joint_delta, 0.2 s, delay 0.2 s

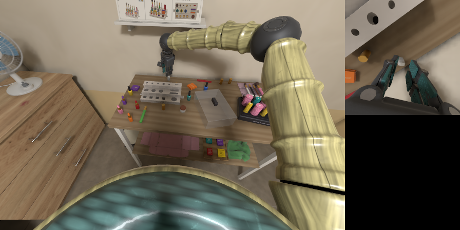R joints 109 2 61 69 -75 -59 -70, 915 192 95, 31 9 -95, 67 68 29, 29. Torso joints 518. Camera 126 13 582, 63 11 -77, 18 -98 0

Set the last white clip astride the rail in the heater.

R461481521424551447437500 T501
